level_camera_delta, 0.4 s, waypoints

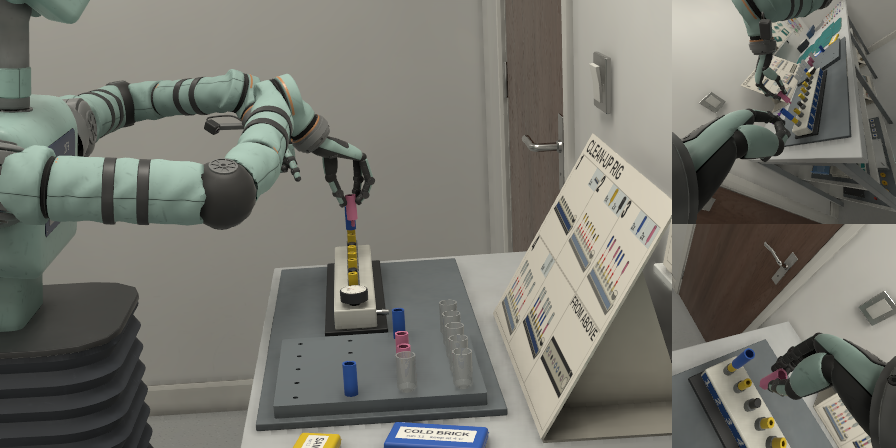R -8 427 1760, 6 100 1, 95 -6 31, 10, tips 12 28 105, 20 49 107, 6 51 105. L -120 431 1947, 17 97 -20, -62 26 74, 0, tips 28 -65 80, 24 -92 102, 5 -34 53. Base. Camera 576, -2 26 97, 100 7 0

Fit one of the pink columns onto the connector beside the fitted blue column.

R498507512500500500490t502511497i499493498m500497499 L500500500t500499500i500500500m500499500 B500500500
